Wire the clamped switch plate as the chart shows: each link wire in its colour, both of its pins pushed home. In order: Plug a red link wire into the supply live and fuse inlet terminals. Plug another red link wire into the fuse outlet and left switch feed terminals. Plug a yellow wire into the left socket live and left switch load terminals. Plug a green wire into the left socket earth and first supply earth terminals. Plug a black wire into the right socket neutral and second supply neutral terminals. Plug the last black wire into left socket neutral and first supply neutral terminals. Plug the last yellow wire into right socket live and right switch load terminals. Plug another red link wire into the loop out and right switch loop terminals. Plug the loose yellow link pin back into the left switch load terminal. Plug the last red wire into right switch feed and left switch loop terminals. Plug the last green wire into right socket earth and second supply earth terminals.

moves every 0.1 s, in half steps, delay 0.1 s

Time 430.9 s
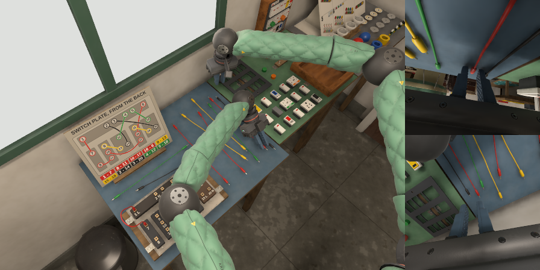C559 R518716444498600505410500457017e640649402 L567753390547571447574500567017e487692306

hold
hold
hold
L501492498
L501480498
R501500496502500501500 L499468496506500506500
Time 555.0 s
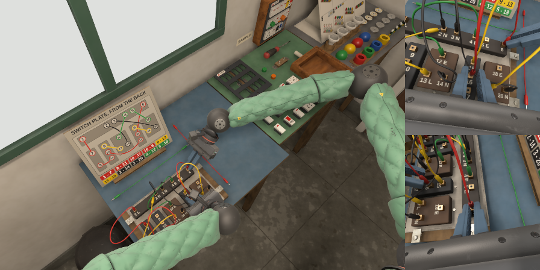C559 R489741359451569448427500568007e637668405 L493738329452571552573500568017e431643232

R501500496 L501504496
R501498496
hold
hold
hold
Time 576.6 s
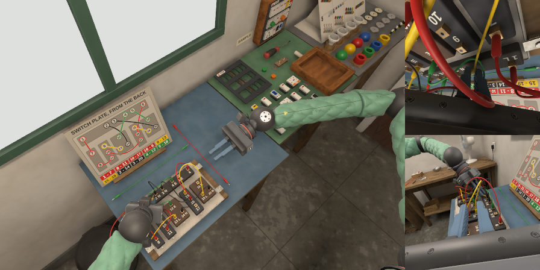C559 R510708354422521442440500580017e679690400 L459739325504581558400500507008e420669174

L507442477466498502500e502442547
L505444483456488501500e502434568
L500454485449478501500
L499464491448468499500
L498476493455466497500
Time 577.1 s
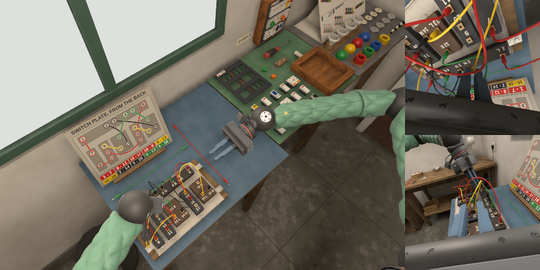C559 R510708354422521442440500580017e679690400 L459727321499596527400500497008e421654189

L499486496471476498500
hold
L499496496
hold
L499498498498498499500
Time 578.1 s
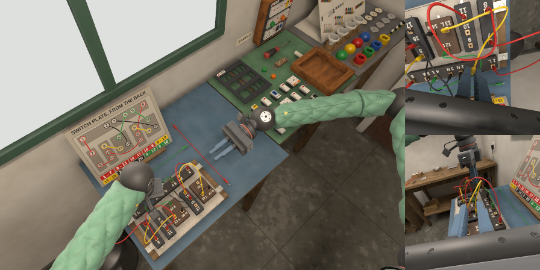C559 R510708354421521442440500580017e679690400 L459725320502600497407500464008e423648203

L504500489466444481500
L504502489467444477500e502514536
L505502489471442472500e499522525
L506502487474444469500e495528509
L507504485476442468500e492538498
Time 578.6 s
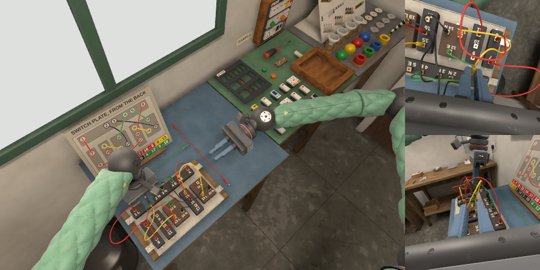C559 R510708354422520442440500580017e679690400 L460726318528593476436500423008e423651207

L507506485480442464500e490544484
L509508486484444464500e488550469
L509514486488444463500e488554459
L510516488492446464500e489554453
L509518490495452467500e491554453
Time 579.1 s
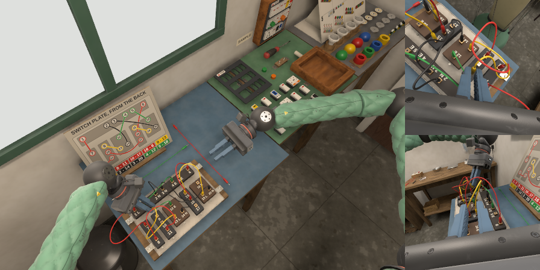C559 R510708354422521442440500580017e679690400 L462729315566574487481500402008e420662196

L509518492500462473500e494548458
L506516494502472480500
L504512495502482488500
hold
L502500499501498498500
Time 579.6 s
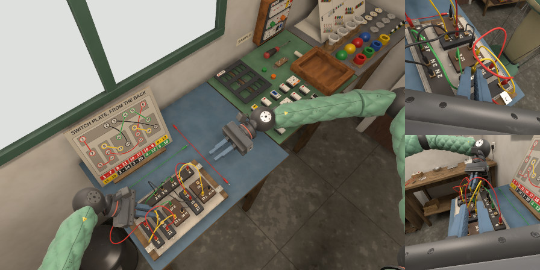C559 R510708354421521442440500580017e679690400 L463733314579561507508500400008e419669186

hold
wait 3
L502496499
hold
hold
hold
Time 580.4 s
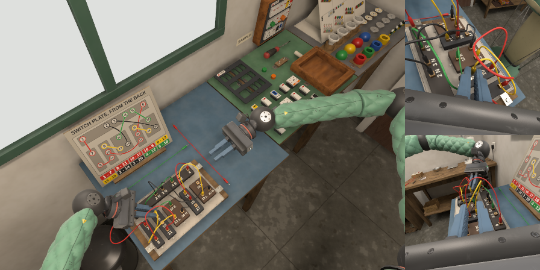C559 R510708354422521442440500580017e679690400 L464733314580560507509500400008e419669186

L502504501
L500508500
L501512498
L501512498
L501510498
L501508498
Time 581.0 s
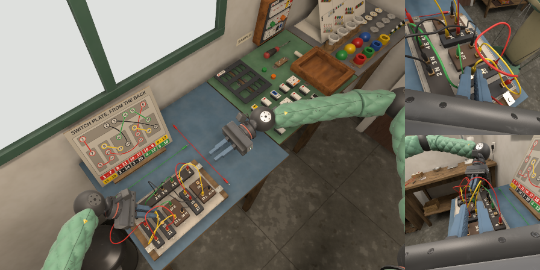C559 R510708354422521442440500580017e679690400 L463736314580560507508500400008e419671187

L501508498
L502510499
hold
hold
hold
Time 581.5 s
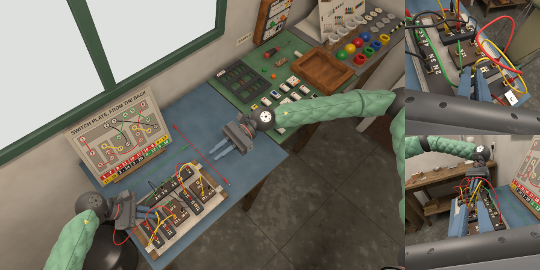C559 R510708354422521442440500580017e679690400 L463738314580560507508500400008e419672187

L502508499
L502514499
L502516499
L502518499
L502518499
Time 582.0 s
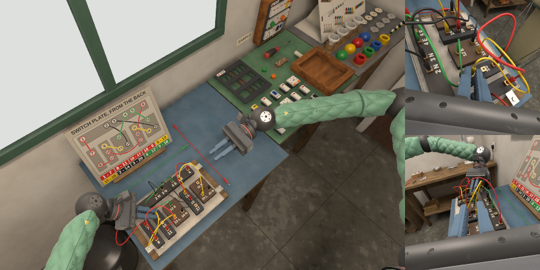C559 R510708354422521442440500580017e679690400 L463739314580559507508500400008e419673188

L504518499e500504521
L504514499
L504516499
hold
L502514499
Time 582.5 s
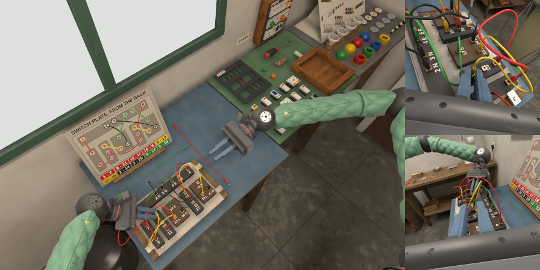C559 R510708354422521442440500580017e679690400 L463740314581559507508500400008e419673188

L501512498
L501508498
L501502498
L502496499
hold
hold
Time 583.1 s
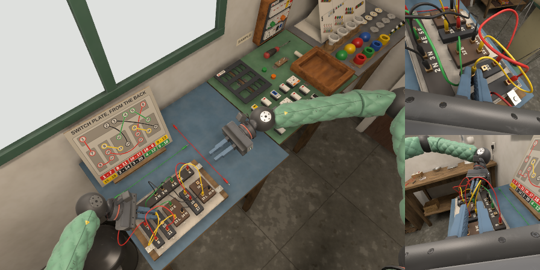C559 R510708354422521442440500580017e679690400 L463740314580559507508500400008e419673188

hold
hold
L501496498500500500509
hold
hold
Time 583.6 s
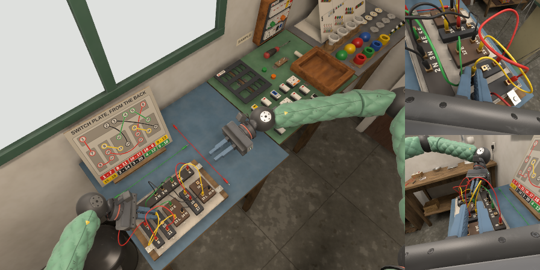C559 R510708354422521442440500580017e679690400 L463740314580560507508500400012e419672188

hold
L501496498
L492488498
L482476499
L466462496
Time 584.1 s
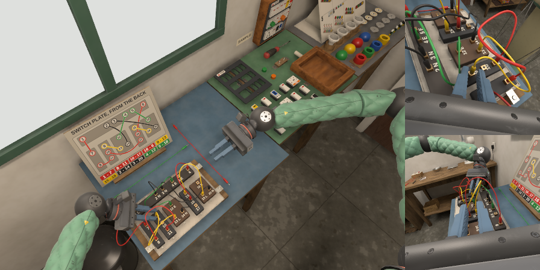C559 R510708354422521442440500580017e679690400 L461738314580560507509500400017e419672187

L454452494
L442440493e501482502
R502498499501500498519 L441432494499502502500e502474507
R504504499507508492500 L455416503501506504500e503464526
R507508498511516485500 L479408514500510508500
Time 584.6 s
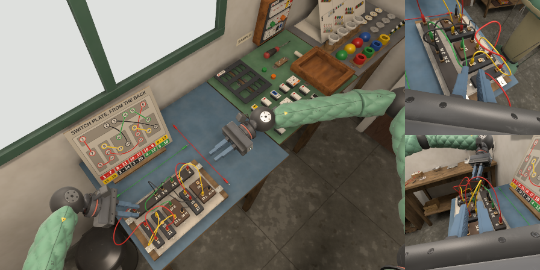C559 R510709354421523443442500581026e679687400 L448723313579561506507500400017e419665186

R509510499512520483500e499432504 L498420520499512510500
R509510499510518482500e493432502 L507442525500510508500
R509510499510518482500e485426502 L508452528500510508500
R506510500510518482500e481414500 L508456530500510508500
R507510498509518484500e478408497 L510462530500510508500
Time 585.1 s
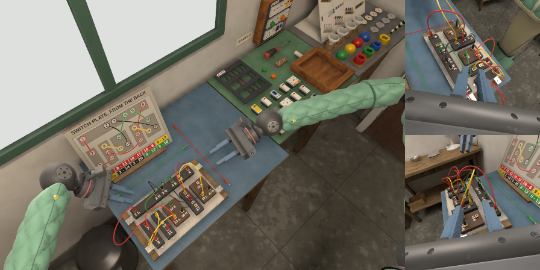C559 R512712354418540459456500590036e680667400 L449707320574567498497500400017e420656195

R507508498507518483500e468402494 L513470533501510509500
R507508496508518481500e462402493 L515476534501510509500
R507508496508518481500e459410492 L515476534501510509500
R509512497508516481500e464440493 L515478534501510511500
R512518495508522475500e470482501 L520478550502512515500
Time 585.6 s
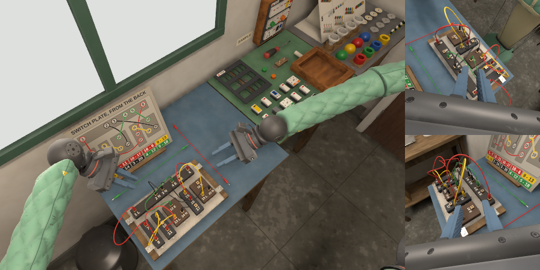C559 R514715354420554475470500595036e674643397 L452701329568573492488500401017e423651207

R516526496507534464500e464512510 L531482576502516520500
R518532497507542456500e442500512 L542488601504518526500
R521536500504546451500e419470506 L549500613507518531500
R523538494501548448500e403452502 L550510616510514535500
R521536492497548449500e395446495 L549522613510510536500
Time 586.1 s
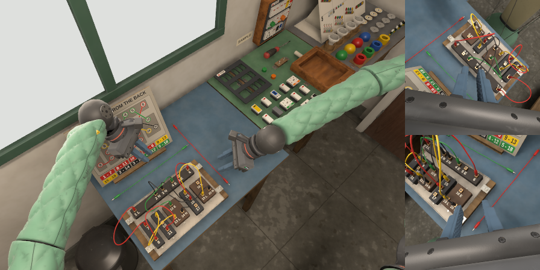C559 R519724354442582503506501600036e661639398 L462700355548587487474500403017e432642234

R520538489492546450500e392452492 L548530611512506537500
R519538491489548448500 L548538615512502537500
R521538494484548449500 L543546613512498537500
R519536491479546452500 L541552611510494535500e573504617
R519536491475548453500 L542554609511492533500e578508614
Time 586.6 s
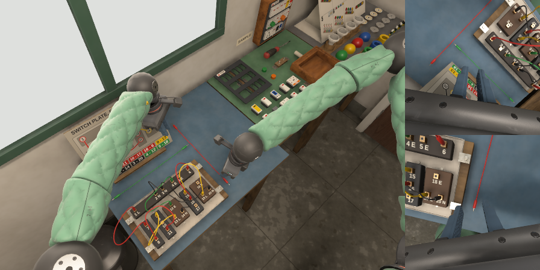C559 R524734353486599507546501589036e638630396 L473711384518598494473499404017e448638263

R517532493473546458500 L533554598510492530500
R513528491472544462500 L525556589508494528500
R511524493471540466500 L513552575508494521500
R508520494473536473500e474542511 L501548559505494516500
R506516494475530478500 L484540539505494510500
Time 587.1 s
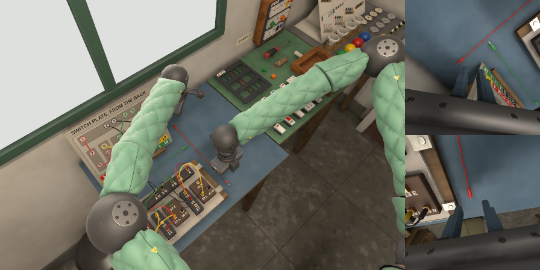C559 R527742352516597481576500565036e628637398 L479725407498600500479499402017e463641283

R506508495483522486500 L478528523504496507500
R501502496492510493500 L484514505
R501498496
hold
hold
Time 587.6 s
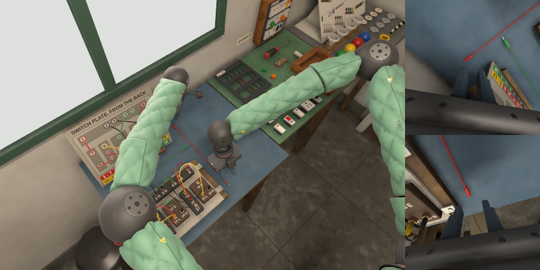C559 R528744352520594471582500557036e628640399 L476729410495600501480500402017e465644285

hold
hold
L499498498
R499498498 L497496497
hold
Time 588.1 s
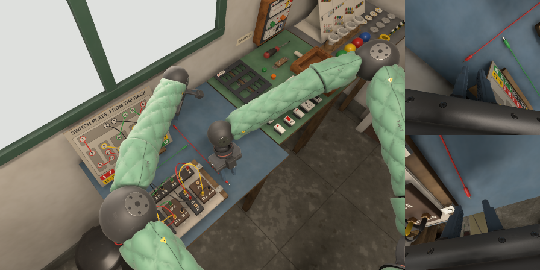C559 R528744352520594471582500557036e628640399 L476729410495600501480500402017e465644285

R501498498
hold
R501498498
R501506498488502492500
R501516496472502481500
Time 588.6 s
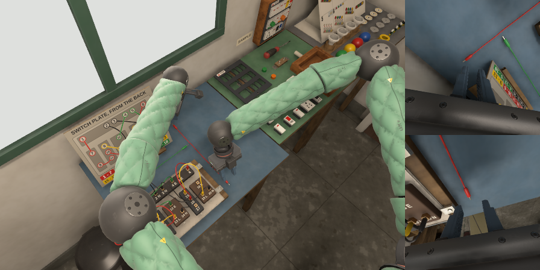C559 R528744352522592469582500557036e627641399 L475729410495600501480500402017e465644285

R501528496462502474500
R501532496458502473500
R501530496465504477500
R501524496476502484500
R501516496488502490500
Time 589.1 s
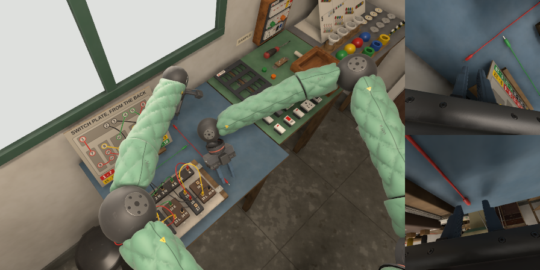C559 R528752352538573443583500555036e621657401 L475730410495600501480500402017e465644285

R501510496495500496500
Re484508497
R501502498500500500464
hold
R501502498502500501500
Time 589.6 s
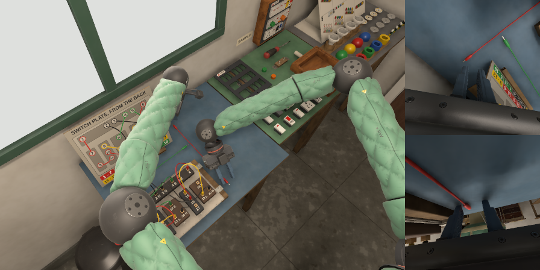C559 R528753352539570440583500555036e619658401 L475729410495600501480500402017e465645285

hold
hold
hold
hold
R499492496
R501480496
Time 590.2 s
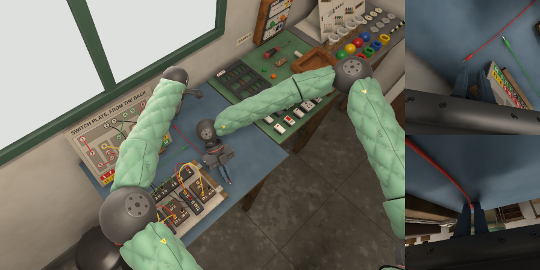C559 R528753352539570441583500555008e619658401 L475729410495600501480500402017e465645285

R504468501507496504500 L509498497501500502500
R510464509515490511500 L520498498502502507500
R518466518526484518500 L524500497501504509500e524502524
R524472524530478524500 L523504494503504511500e522502523
R527478529535474530500 L518510495503506511500
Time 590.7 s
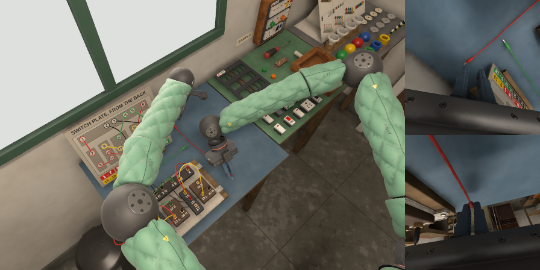C559 R531746356536583456577500564008e626648401 L479730410489599502478500402017e467641286

R527484535539472535500 L516514495503506511500
R528488540540472541500 L512516493503508511500
R531490541540468546500 L511516491503508511500
R533492542537468549500 L511518491505508512500
R531492543535468550500e613510499 L509518490505508512500
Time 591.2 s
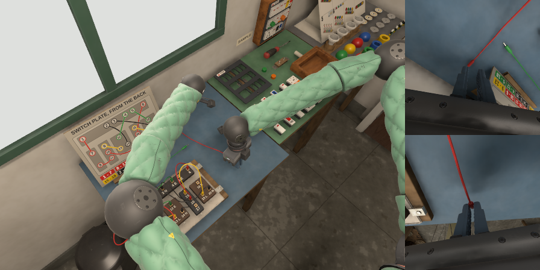C559 R539744366507600495557500582008e648640400 L483735409479598506472500404017e469639287

R531496543532468554500e627526495 L507518492503508511500
R529498542531468556500 L505518491503508509500
R528498540525470554500 L505518491503508509500
R526498539523470555500 L503518490503508509500
R523500534517472553500e640598472 L502514492502506507500
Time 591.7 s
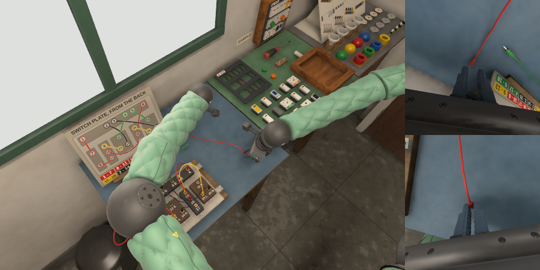C559 R546743377459590514532500595008e685652396 L484741407471595511465500406017e470638287

R522504530514476548500e625598467 L502512492503506505500
R517510526510480541500 L500510494503506505500
R513516519507484531500 L500508494
R507512511504490520500 L499504496501502502500
hold
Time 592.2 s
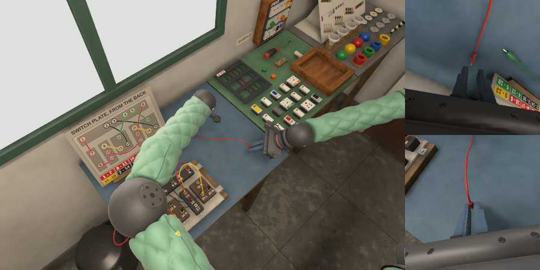C559 R551746384431571511516500599008e708669389 L485744406468594513461500408017e470638287

hold
hold
L501496496
hold
hold
R499496496 L501494496
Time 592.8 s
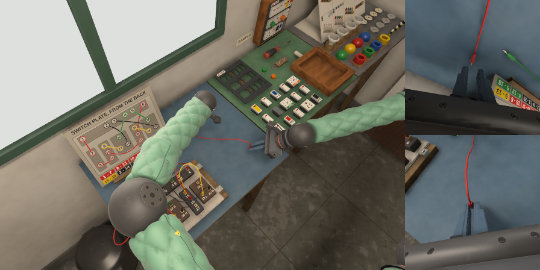C559 R551746384430570512516500599008e709669389 L485744406468594514461500408017e470638287

hold
hold
hold
L497508497507500517500
L496520499514498536500e527518529
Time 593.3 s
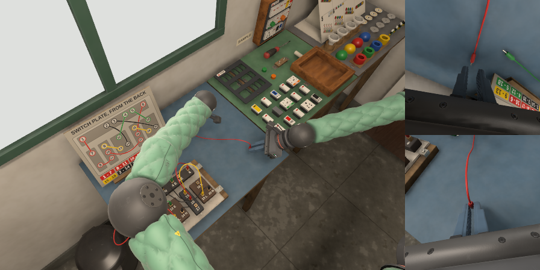C559 R551746384430571512516500599008e709669389 L485744406467593514461500408017e471637288

L498528501518500545500e521544534
L495532503518500543500e520552536
L496528501516500536500e521550534
L498522499513500527500e511554526
L499516498e503550518
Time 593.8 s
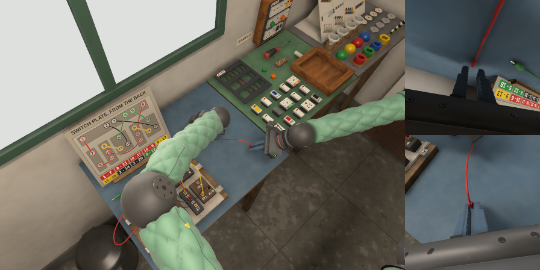C559 R551746384430571512516500599008e708669389 L484751407437573526462500408017e475644293

L499508496
L499502496
L501500496500500500483
hold
L501500498
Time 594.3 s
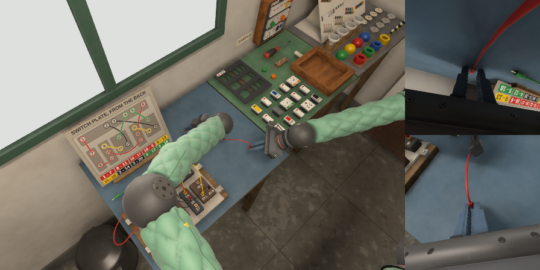C559 R551746384430571512516500599008e709669389 L484753407435571527462500408008e474646294

hold
L499498498
L499488498
R499494496 L500472494500498500500
R498482485 L503450482499492496500
R494468471499498498500 L506434468497486491500
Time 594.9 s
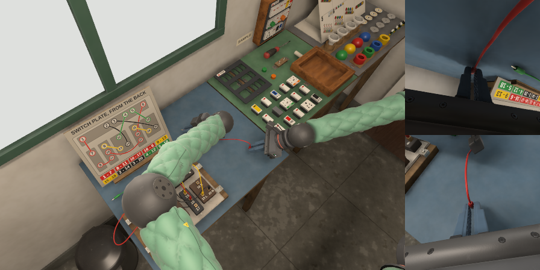C559 R550746383430571511516500599008e709669389 L484749406435571525464500407008e474643292

R488450459 L503422451496480486500
R481438452499498496500 L500416437495476484500
R477432447499498496500e464464514 L494412425496472480500
R472424441499498496500e457456516 L490406415494468477500
R469418436499498496500e451452516 L485404405496466474500
